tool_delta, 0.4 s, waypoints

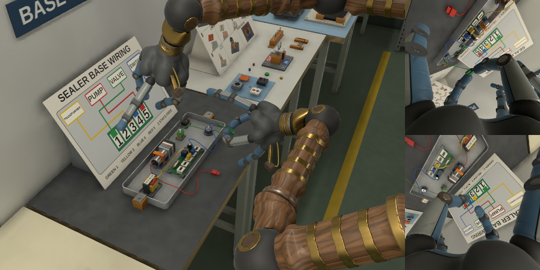R -139 628 896, -33 93 17, -83 -37 42, 23, tips 0 -22 179, 146 0 158, 0 21 179, -146 0 157. L 63 736 901, -79 43 44, -49 0 -87, 11, tips 0 16 162, 121 0 174, 0 -15 162, -120 0 175. Base. Camera 873, -1 64 77, 100 1 0

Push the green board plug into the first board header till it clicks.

R498466488511500501499t500499500i500500500m500501500r500500500 L474519489498449499489t500497498i494500502m500506496r504500502 B500499500
